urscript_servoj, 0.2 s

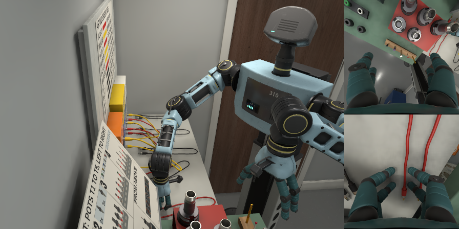R joints 57 17 -74 64 59 -81 -31, 529 -93 821, 0 0 -100, 25 97 0, 25, tips 19 -21 131, 19 20 131, -19 21 132, -19 -21 131. L joints 91 54 -65 97 -86 115 -46, 472 271 1175, 0 0 -100, 0 -100 0, 112, tips 19 66 131, 19 -66 131, -19 -66 131, -19 66 131. Torso joints 760. Base. Camera 952 484 1646, -54 -68 -49, -80 60 5
servoj([0.9868, 0.2905, -1.2876, 1.1149, 1.0309, -1.4070, -0.5337]) # right
rq_move(199) # right
set_thumb([0.019, -0.021, 0.131]) # right
set_index([0.019, 0.020, 0.131]) # right
set_middle([-0.019, 0.021, 0.132]) # right
set_ring([-0.019, -0.021, 0.131]) # right
servoj([1.5928, 0.9369, -1.1377, 1.6923, -1.4980, 2.0151, -0.7957]) # left
rq_move(0) # left
set_thumb([0.019, 0.066, 0.131]) # left
set_index([0.019, -0.066, 0.131]) # left
set_middle([-0.019, -0.066, 0.131]) # left
set_ring([-0.019, 0.066, 0.131]) # left
set_torso([0.760])
set_base([0.000, 0.000, 0.0000])

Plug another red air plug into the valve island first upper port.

servoj([1.0393, 0.2311, -1.2673, 0.9958, 1.0521, -1.4228, -0.5983]) # right
rq_move(197) # right
set_thumb([0.019, -0.021, 0.132]) # right
set_base([0.000, 0.000, 0.0001])
